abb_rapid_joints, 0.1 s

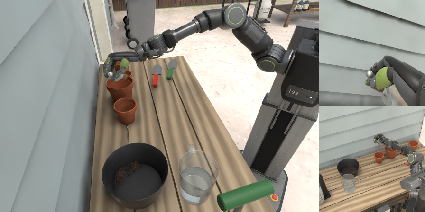R joints 163 43 -31 71 80 0 -71, 545 -624 1144, 68 -9 -73, 35 -83 43, 12, tips 16 34 113, 25 63 113, 7 61 114, -12 59 110, -28 61 99. Torso joints 770. Camera 986 -88 1558, -62 -44 -65, -57 82 -2
MoveAbsJ [162.5,42.8,-30.5,70.6,80.2,-0.3,-71.1], vmax, fine, tool0;
g_MoveTo 11.9;
Set_thumb [15.9,34.3,112.9];
Set_index [24.6,63.4,112.8];
Set_middle [6.8,61.5,113.6];
Set_ring [-11.9,59.4,110.3];
Set_little [-27.8,60.6,99.3];
Set_torso [769.9];

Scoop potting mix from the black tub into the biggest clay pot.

MoveAbsJ [156.4,37.5,-39.2,66.6,85.4,-9.1,-55.7], vmax, fine, tool0;
g_MoveTo 0.3;
Set_thumb [21.2,64.4,98.8];
Set_index [23.7,48.6,107.9];
Set_middle [5.8,56.0,111.9];
Set_ring [-11.5,53.7,108.1];
Set_little [-27.8,60.4,99.4];
